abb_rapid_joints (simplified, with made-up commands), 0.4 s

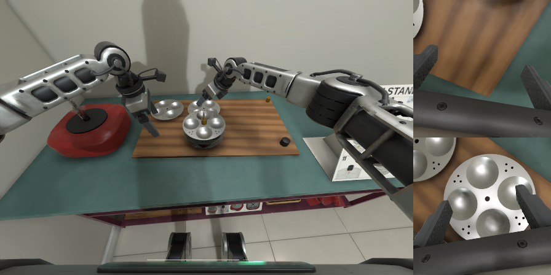R joints 81 11 -89 49 -86 48 -18, 655 3 89, 37 47 -80, 78 -62 0, 84. L joints 74 46 -70 99 -96 90 -24, 471 181 122, 5 -17 -98, -96 -26 0, 109. Torso joints 365. Base. Head 0 50. Camera 117 0 454, 64 0 -77, 0 -100 0
T_ROB_R: MoveAbsJ [80.8,10.7,-89.2,49.0,-85.7,47.9,-17.6], v10, fine, tool0;
T_ROB_R: g_MoveTo 83.7;
T_ROB_L: MoveAbsJ [73.7,45.7,-70.1,98.9,-96.0,90.5,-24.0], v10, fine, tool0;
T_ROB_L: g_MoveTo 109.3;
Set_torso [365.0];
Set_base [0.0,0.0,0.0];
Set_head [-0.1,49.9];

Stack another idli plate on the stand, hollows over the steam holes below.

T_ROB_R: MoveAbsJ [77.8,5.9,-87.3,38.6,-83.5,47.1,-25.7], v150, fine, tool0;
T_ROB_L: MoveAbsJ [73.8,45.7,-70.0,98.8,-95.9,90.6,-24.0], v10, fine, tool0;
Set_base [0.2,0.0,0.0];
